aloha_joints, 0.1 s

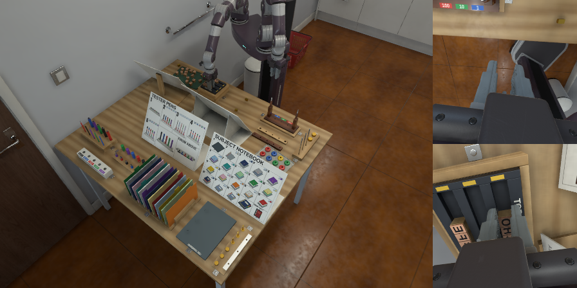R joints -42 58 17 63 1 41 -76, 433 153 85, 0 1 -100, 89 46 0, 19. L joints 72 -2 19 129 -1 34 -50, 138 431 269, -1 0 -100, 35 -94 -1, 23. Torso joints 794. Base. Camera 1013 1646 1420, -24 -59 -77, -91 41 -3
[1.250, -0.037, 0.327, 2.260, -0.022, 0.592, -0.879, 0.25, -0.735, 1.013, 0.299, 1.104, 0.017, 0.717, -1.326, 0.20, 0.794, 0.000, 0.000, 0.000]

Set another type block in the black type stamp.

[1.250, -0.037, 0.327, 2.259, -0.022, 0.593, -0.878, 0.25, -0.735, 1.016, 0.297, 1.101, 0.016, 0.722, -1.325, 0.14, 0.794, 0.000, 0.000, 0.000]
